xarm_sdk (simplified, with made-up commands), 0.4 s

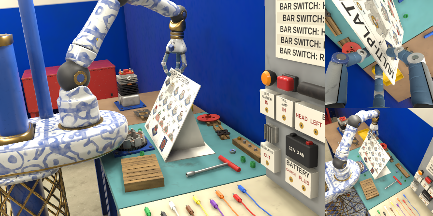R 496 224 1050, -14 -1 -99, -46 89 6, 34, tips 0 -25 147, 22 13 147, -22 13 147. Base. Camera 25 -1279 1355, 25 93 -28, 96 -28 -9
arm.set_servo_cartesian([495.6, 224.2, 1050.3, 176.7, -7.5, -152.2])
arm.set_gripper_position(205)
arm.move_thumb(0.0, -25.0, 146.7)
arm.move_index(21.6, 12.8, 146.5)
arm.move_middle(-21.8, 12.8, 146.7)
base.move(0.0, 0.0, 0.0)

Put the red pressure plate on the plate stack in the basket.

arm.set_servo_cartesian([515.5, 223.0, 1080.7, 177.4, -5.3, -152.0])
arm.move_thumb(0.0, -25.4, 146.6)
arm.move_index(22.0, 13.1, 146.6)
arm.move_middle(-21.8, 13.1, 146.7)
base.move(-0.1, 0.0, 0.0)
